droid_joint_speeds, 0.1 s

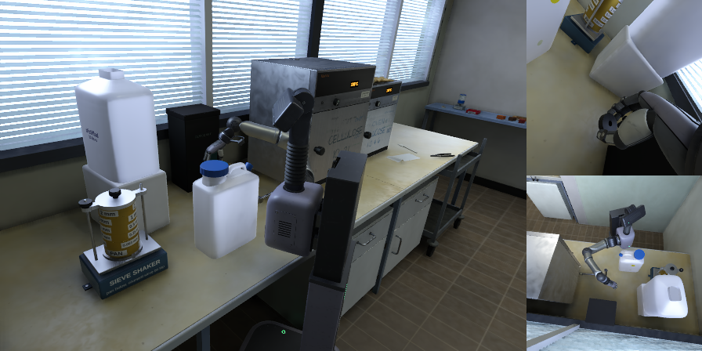R joints 137 73 58 93 -57 -69 -32, 489 -274 188, 1 2 -100, 66 75 2, 27, tips 13 19 105, 18 59 105, 3 59 105, -11 53 102. Torso joints 606. Base. Camera -183 929 769, 31 -86 -41, -93 -36 5

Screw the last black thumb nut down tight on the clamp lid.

[0.01, 0.01, -0.04, 0.02, 0.00, 0.03, -0.01, 0.85, 0.000, 0.000, 0.000, 0.000, 0.000, 0.000, 0.000, 0.000, 0.000, 0.000, 0.000, 0.000, 0.079, 0.000, 0.000, 0.00]
